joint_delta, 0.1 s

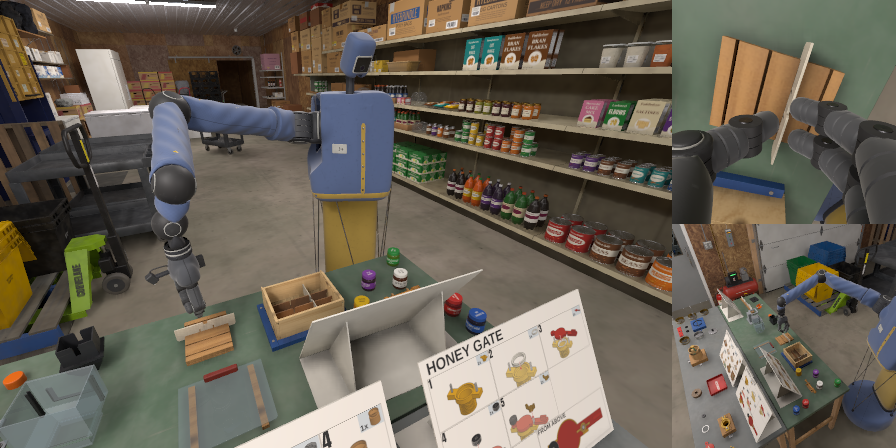R joints 110 42 -125 78 -73 19 -95, 876 -447 912, -4 0 -100, -77 -63 3, 8, tips 0 -16 176, 15 14 178, -15 15 178. Torso joints 657. Base. Camera 1524 -39 1485, -90 -3 -44, -2 100 -2

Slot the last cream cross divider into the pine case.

R485503501465493497546499t500501500i500500500m500500500 B500500500
